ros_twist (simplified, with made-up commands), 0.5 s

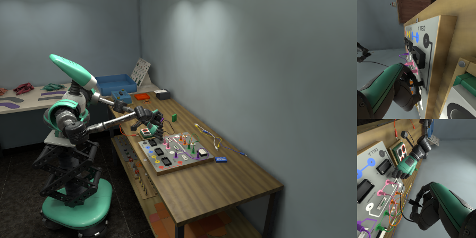R 653 -286 1007, 76 11 -64, -13 99 0, 1, tips 20 34 106, 20 56 108, 7 45 63, -10 43 56, -22 42 51. L 658 -142 845, 77 5 -64, -8 100 -2, 0, tips 16 -36 106, 19 -56 108, 7 -45 63, -10 -43 56, -22 -42 51. Base. Camera 582 -1669 1667, 11 91 -41, 99 -12 0

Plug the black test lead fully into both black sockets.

right_twist: {linear: {x: 0.000, y: 0.000, z: 0.000}, angular: {x: 0.00, y: 0.00, z: 0.00}}
right_gripper: {position: 0.000}
right_thumb: {thumb_x: 0.000, thumb_y: 0.000, thumb_z: 0.000}
right_index: {index_x: 0.000, index_y: 0.000, index_z: 0.000}
right_middle: {middle_x: 0.000, middle_y: 0.000, middle_z: 0.000}
right_ring: {ring_x: 0.000, ring_y: 0.000, ring_z: 0.000}
right_little: {little_x: 0.000, little_y: 0.000, little_z: 0.000}
left_twist: {linear: {x: 0.000, y: 0.002, z: -0.010}, angular: {x: 0.00, y: 0.00, z: 0.00}}
left_gripper: {position: 0.000}
left_thumb: {thumb_x: 0.000, thumb_y: 0.000, thumb_z: 0.000}
left_index: {index_x: 0.000, index_y: 0.000, index_z: 0.000}
left_middle: {middle_x: 0.000, middle_y: 0.000, middle_z: 0.000}
left_ring: {ring_x: 0.000, ring_y: 0.000, ring_z: 0.000}
left_little: {little_x: 0.000, little_y: 0.000, little_z: 0.000}
cmd_vel: {linear: {x: 0.000, y: 0.000}, angular: {z: 0.000}}
